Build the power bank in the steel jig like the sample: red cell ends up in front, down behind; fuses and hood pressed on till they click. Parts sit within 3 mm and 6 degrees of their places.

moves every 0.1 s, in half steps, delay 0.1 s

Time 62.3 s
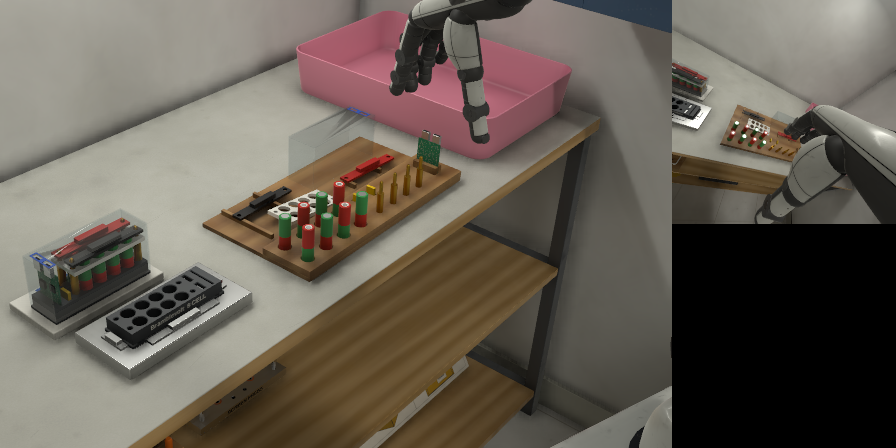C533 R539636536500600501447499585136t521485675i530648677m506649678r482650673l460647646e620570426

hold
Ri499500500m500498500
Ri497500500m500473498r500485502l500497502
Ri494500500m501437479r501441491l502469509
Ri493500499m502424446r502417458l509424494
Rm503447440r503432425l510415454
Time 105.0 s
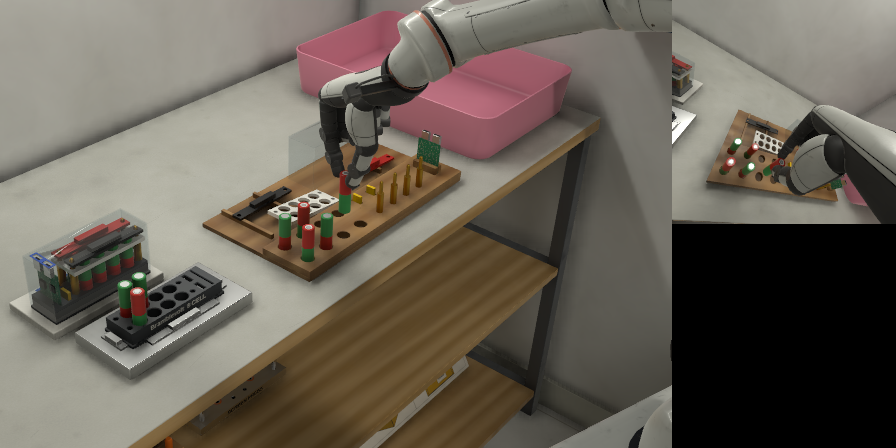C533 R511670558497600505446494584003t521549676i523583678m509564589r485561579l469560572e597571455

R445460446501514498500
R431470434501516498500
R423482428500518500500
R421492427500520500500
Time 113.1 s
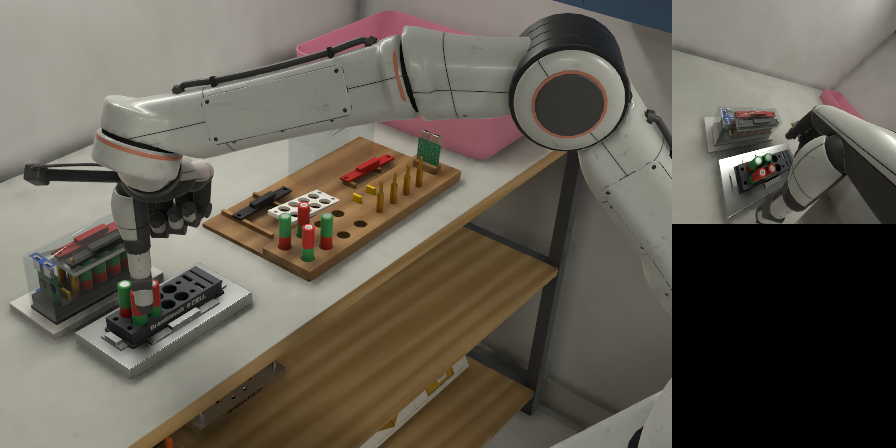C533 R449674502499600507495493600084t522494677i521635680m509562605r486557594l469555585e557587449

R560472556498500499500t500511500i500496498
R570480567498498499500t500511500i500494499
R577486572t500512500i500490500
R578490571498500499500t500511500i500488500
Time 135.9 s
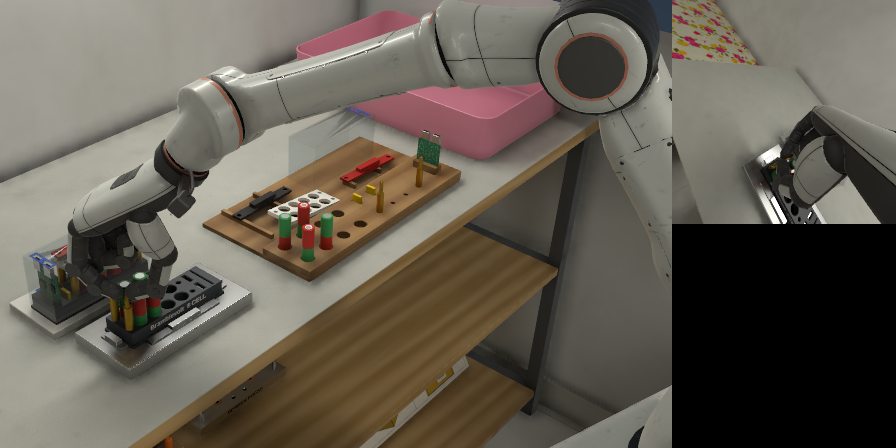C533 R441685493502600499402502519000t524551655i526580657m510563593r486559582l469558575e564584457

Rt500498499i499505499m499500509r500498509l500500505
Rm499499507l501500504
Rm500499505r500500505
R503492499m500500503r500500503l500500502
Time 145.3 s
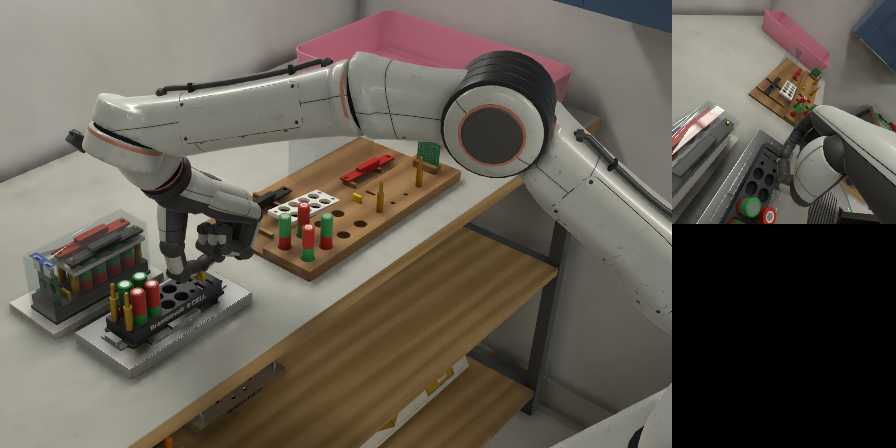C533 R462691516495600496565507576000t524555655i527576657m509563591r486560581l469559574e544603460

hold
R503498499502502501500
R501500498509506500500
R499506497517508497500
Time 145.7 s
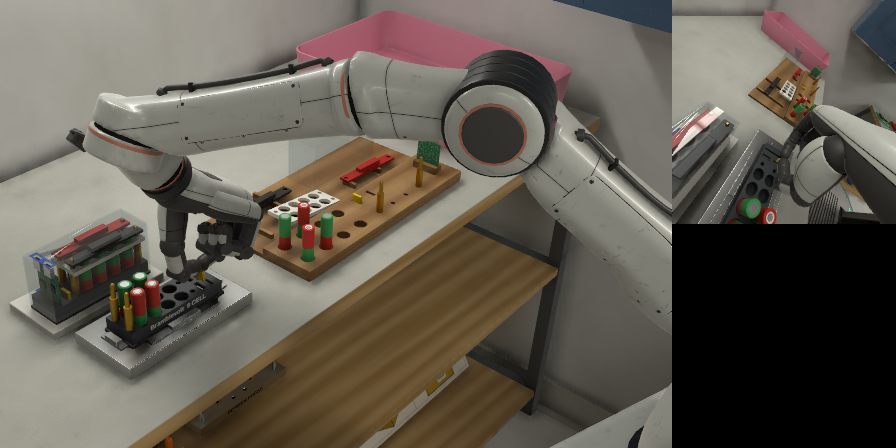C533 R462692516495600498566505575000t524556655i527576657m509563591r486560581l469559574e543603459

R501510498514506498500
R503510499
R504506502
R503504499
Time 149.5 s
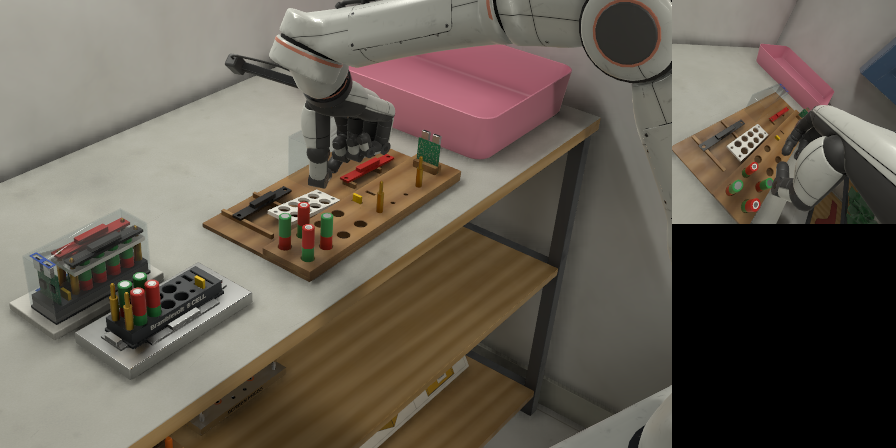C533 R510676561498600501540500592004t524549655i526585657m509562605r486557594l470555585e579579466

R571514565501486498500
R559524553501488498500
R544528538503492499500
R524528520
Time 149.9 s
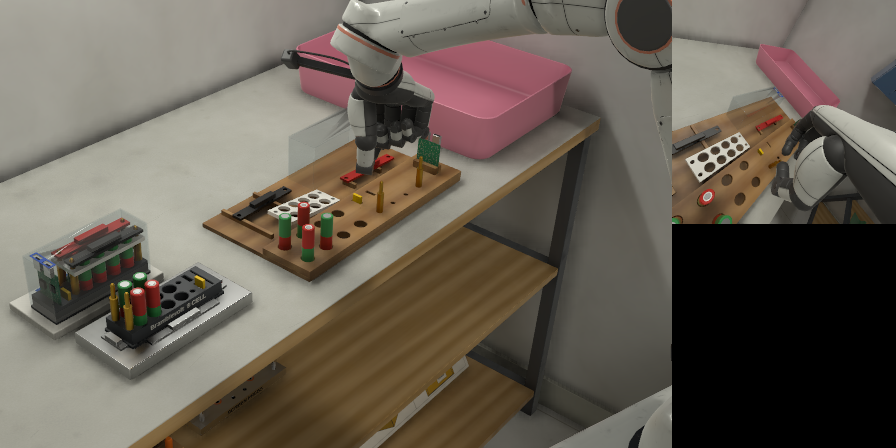C533 R524680574500600500530501595003t524549655i526585657m509562605r486557594l470555585e583578470

R510524507
hold
R501502498500500500500
hold
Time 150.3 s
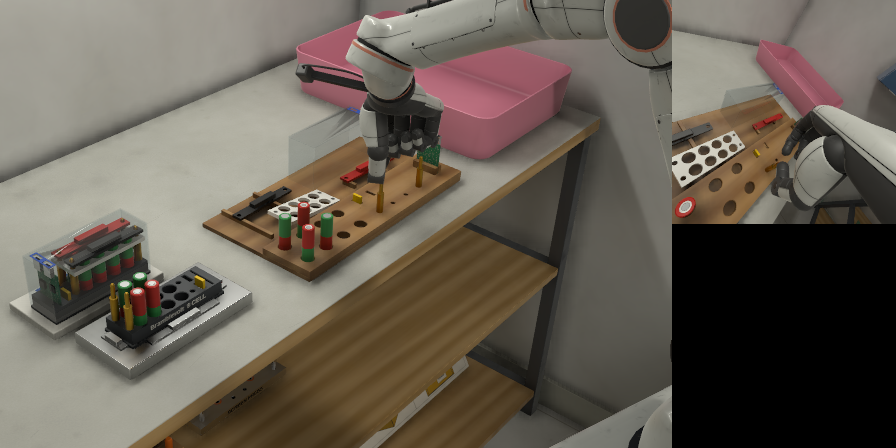C533 R526685575500600500529500596003t524549655i526585657m509562605r486557594l470555585e583579471

hold
R501508498
R501518498
R501522498
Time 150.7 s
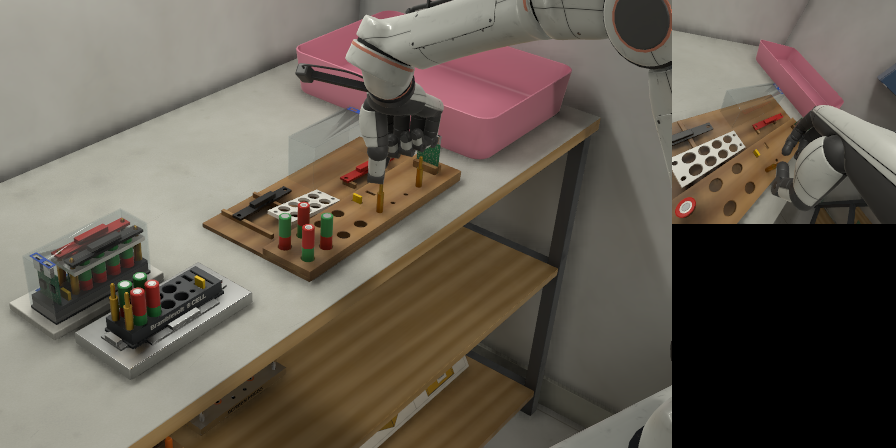C533 R526686575500600500529500596003t524549655i526585657m509562605r486557594l470555585e582580471

R503516499
R503510499
R502504501
hold
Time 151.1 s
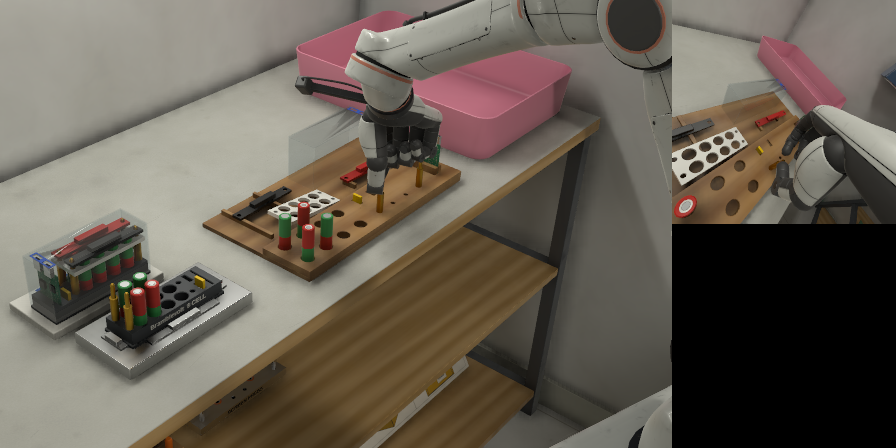C533 R526690576500600500529500596003t524549655i526585657m509562605r486557594l470555585e582580472

R501498498
Rt501503500i500497500
Rt500505500i500495500
Ri500495500
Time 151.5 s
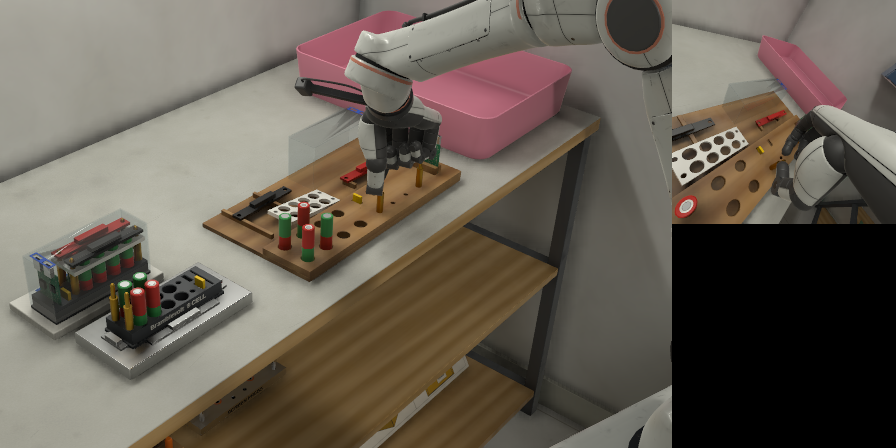C533 R525690576500600500529500596001t524550654i526583657m509562605r486557594l470555585e582580472

Rt500504500i501494500
Rt500503500i500494500
Rt500503500i500495499
Rt500504500
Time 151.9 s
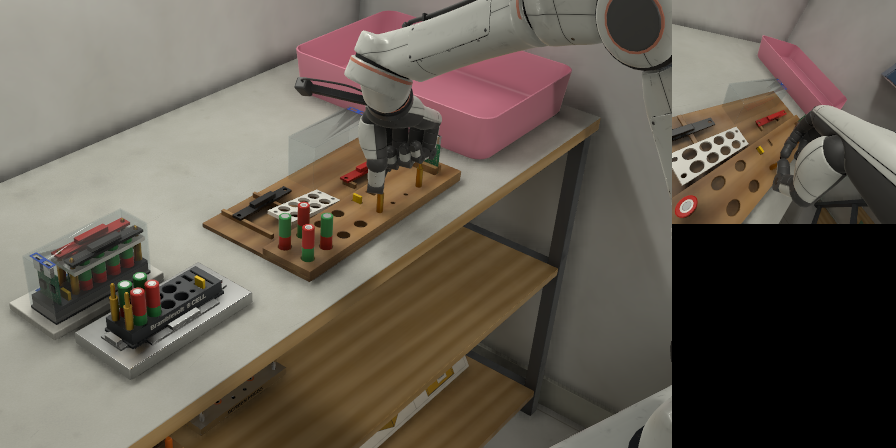C533 R525690575500600500529500596000t524555655i526576658m509562605r486557594l470555585e582580472

Rt500500499
Rt501502498i501495498m500500496r500500497l500501497
Ri501495497m500499495r500500496l501500496
Rt501504498m500500495r500500496l501501496
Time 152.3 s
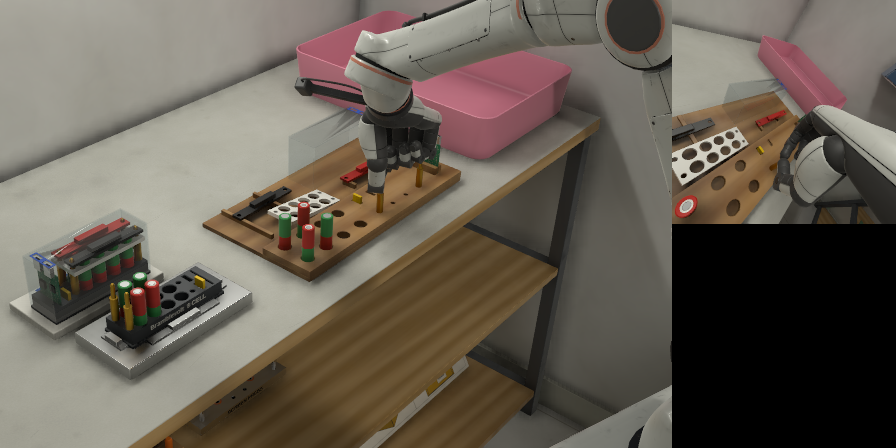C533 R525690575500600500529500596000t524554655i526575657m509562603r486557592l470556583e582580472

Ri501496498m500500495r500500496l501501496
R503488499m500500496r500501496
R501474498m500500496r500501496l500501497
R496454494m500500496r500501496l500501497
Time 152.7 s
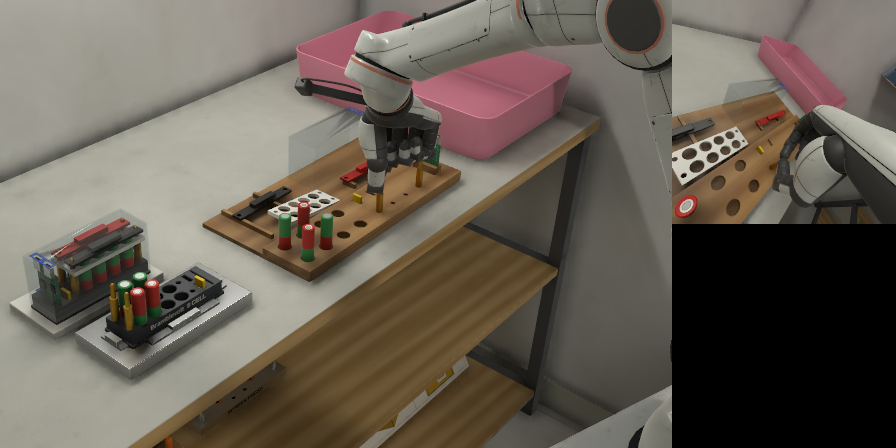C533 R526688575500600500529500596000t524554655i527575657m509562597r486558587l470557578e582580471

R486440487500498500500
R469432471500492500500m500501497r500501497l500501497
R454434452500488500500
R439442441500486500500m500501498r499502498
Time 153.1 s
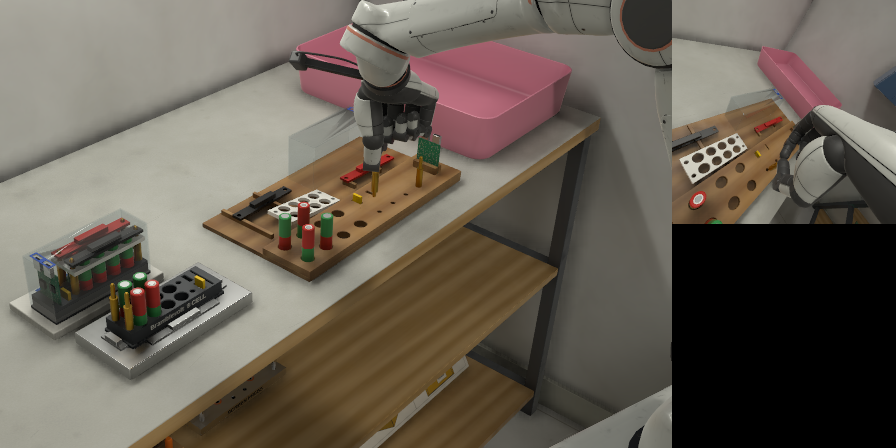C533 R521676571499600501526500597000t524554655i527575657m509562593r486559582l469558575e585577466

R432454436500484500500
R430464433498484499500
R430472431497484501500
R429476430497484501500
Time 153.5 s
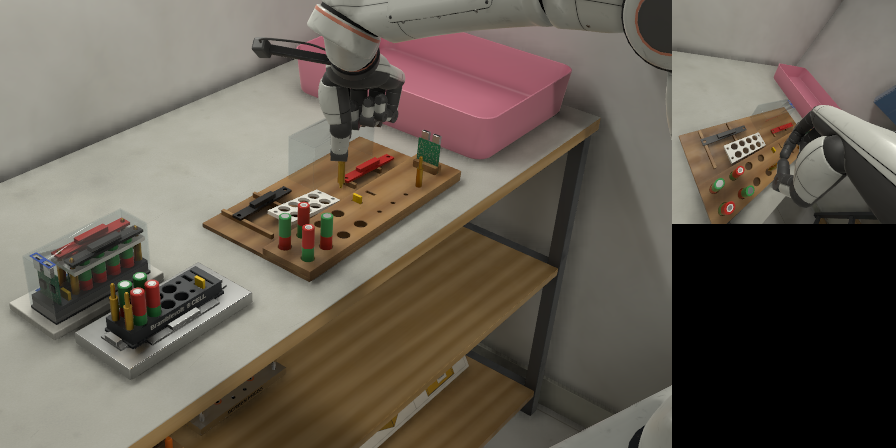C533 R505666557500600501515499599000t524554655i527575657m509563591r485560581l469559574e583575460

R427482429497484501500
R425486428499482502500
R427492429499482502500
R425496428497482501500
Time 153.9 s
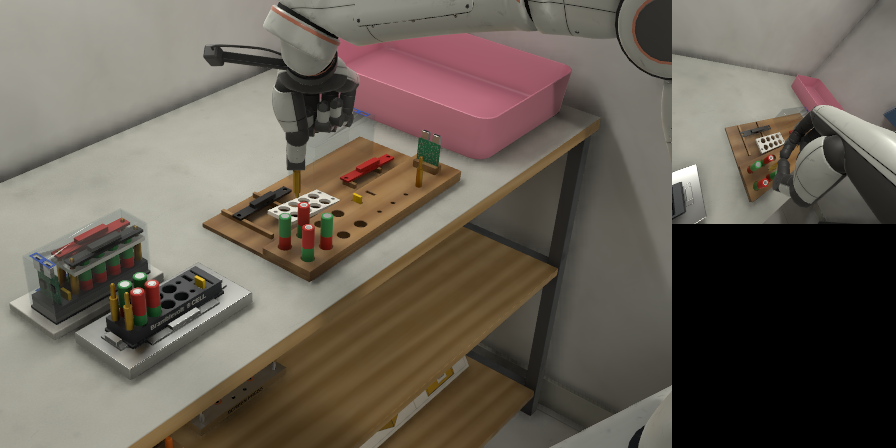C533 R489663542500600501502499600000t524554655i527575657m509563591r485560581l469559574e580576457

R425502428497482501500
R425508428499484502500
R430516433498484504500
R433530434497484503500
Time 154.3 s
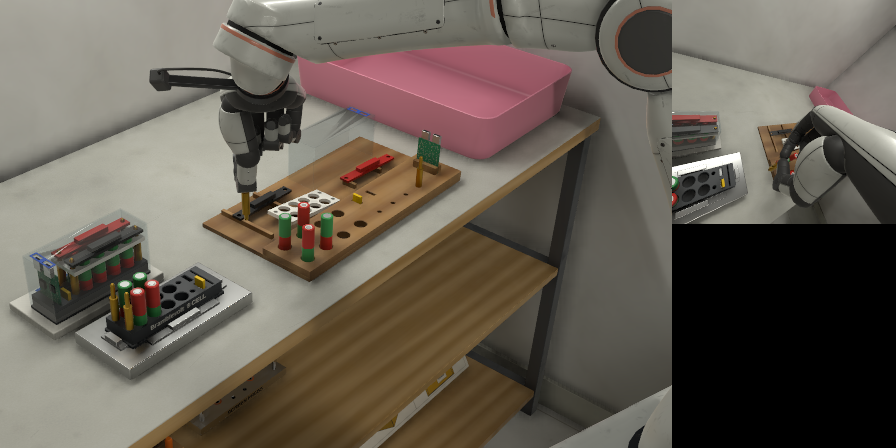C533 R472664526500600501490499599000t524554655i527575657m509563591r485560581l469559574e573578454

R439538441499486502500
R453548454499488502500
R471550472499492502500
R489540486
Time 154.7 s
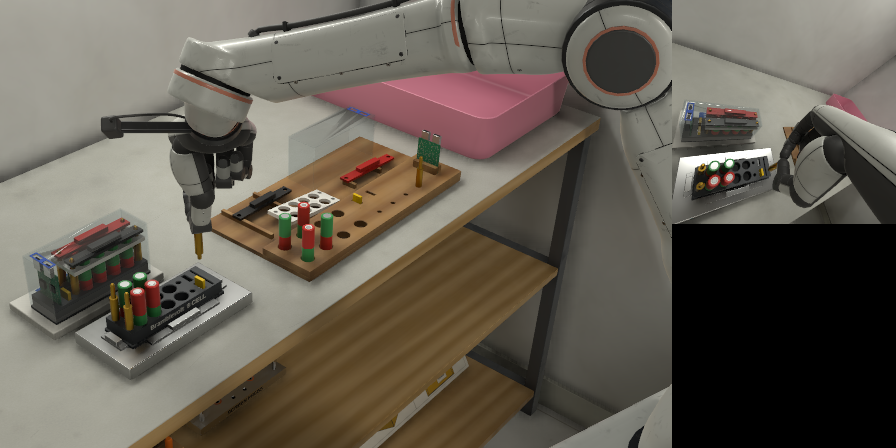C533 R460673515500600500480500598000t524554655i527575657m509563591r485560581l469559574e566582453

R498526495
R503512499
hold
hold
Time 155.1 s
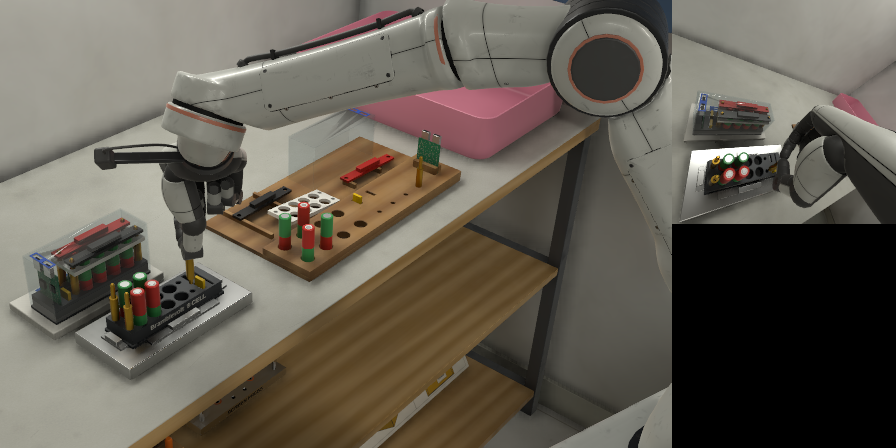C533 R458679514500600500479500598000t524554655i527575657m509563591r485560581l469559574e565583453

hold
R504500500499500502500
R504506500501500503500
R504508500
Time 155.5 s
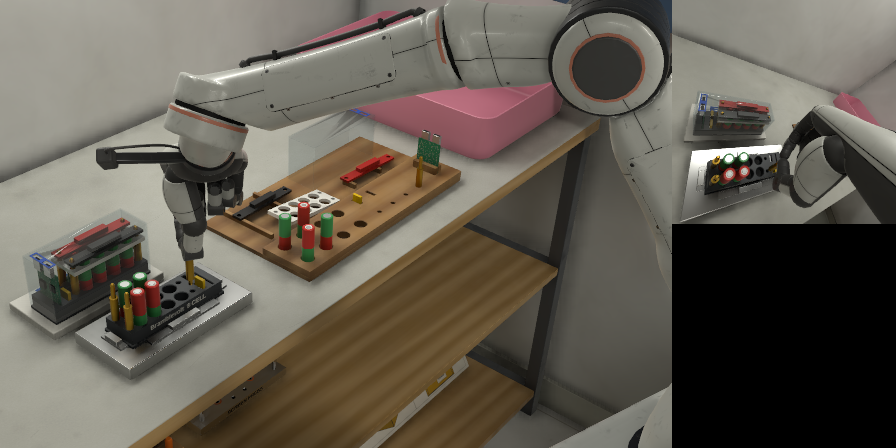C533 R459680514499600500479500598000t524554655i527575657m509563591r485560581l469559574e565583453

R503508499501500503500
R503508499
R504506500
R502506501
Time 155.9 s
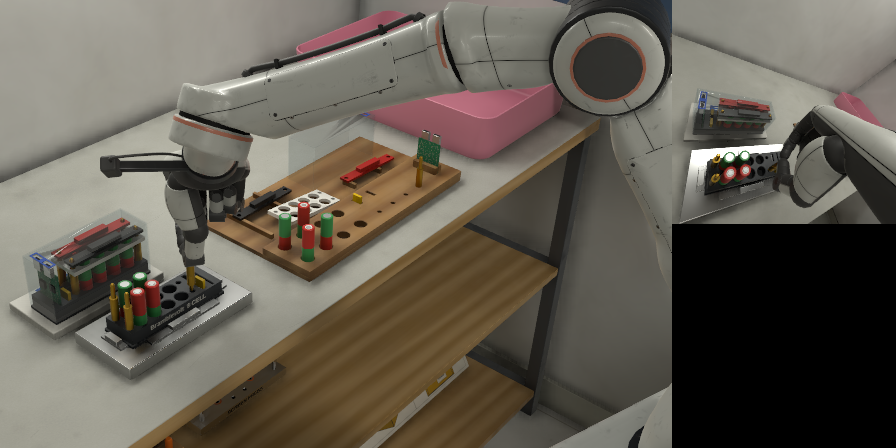C533 R459682514498600500479499598000t524554655i527575657m509563591r485560581l469559574e565583453

R502506501
R503506499
R503506499
R503506499
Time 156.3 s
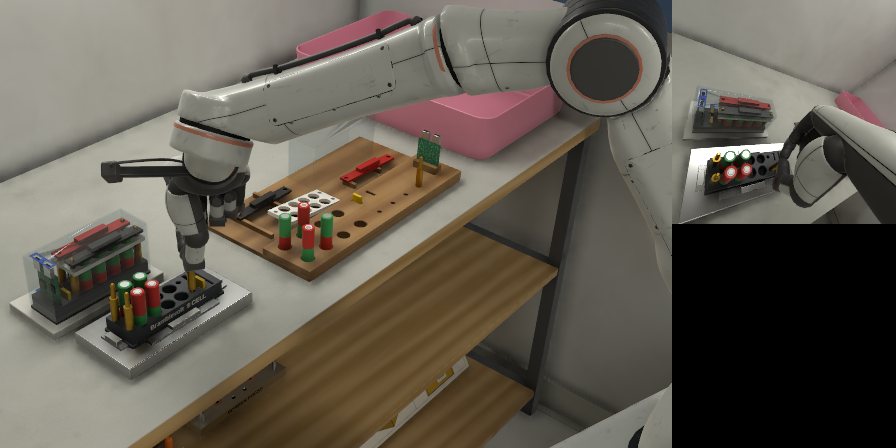C533 R459684514498600500479499598000t524554655i527575657m509563591r485560581l469559574e564583454

hold
hold
hold
Rt501503498i500498499
Rt500501500i500499500
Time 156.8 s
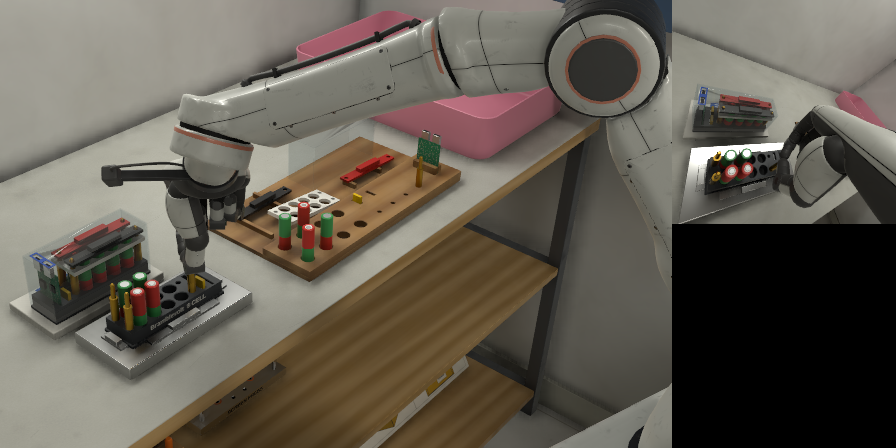C533 R459684514498600500479499598000t524554655i527575657m509563591r485560581l469559574e564583454

Rt500499500i500501500
Rt500498500i500502500
Rt500497500i500503500
Rt500493500i499509500m500499506r500498505l500500503
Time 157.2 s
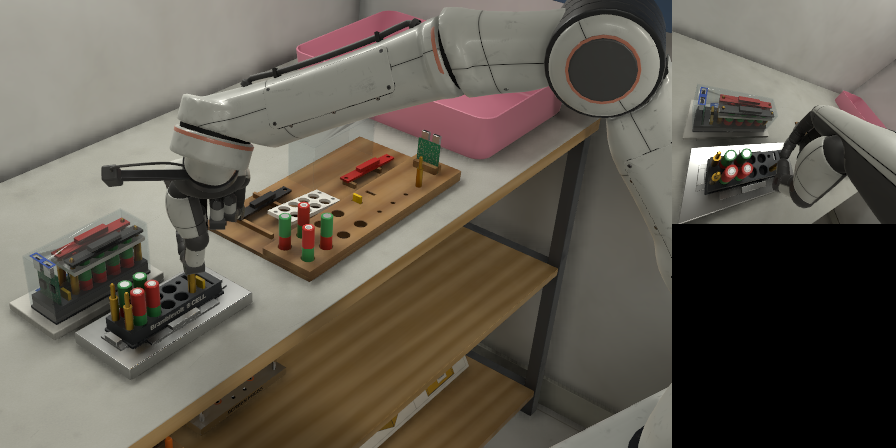C533 R459684514498600500479499598000t525553655i527576657m509563591r485560581l469559574e564583454

Rt500496500m500499510r500499505l500500505
Rm499499510r500499504l500500505
Rm499500507r500500503l501498506
Rr500500503
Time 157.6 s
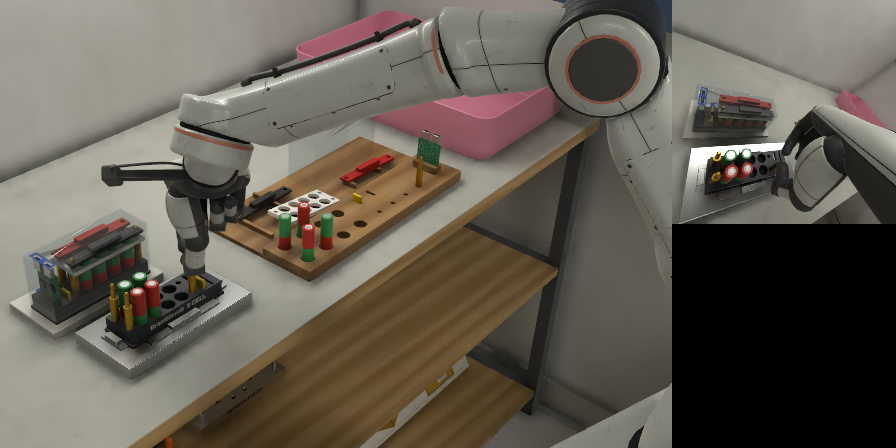C533 R459684514498600500479499598004t524548655i526585657m509562602r485559586l469558579e564583454

R503494499i500500499m500500503r500500503l501498504
R503484499r500500503
R505470502r500500503
R512452512500504500500r500500503
